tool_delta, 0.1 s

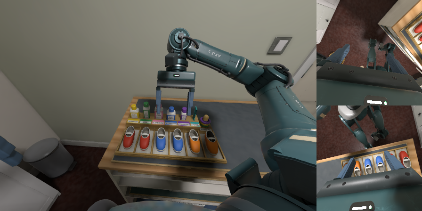R 49 213 266, -5 86 -52, -100 -1 9, 85. L -342 209 83, 0 100 0, 90 0 43, 110. Base. Camera 461, 0 59 81, 100 0 0

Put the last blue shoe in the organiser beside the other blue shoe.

done
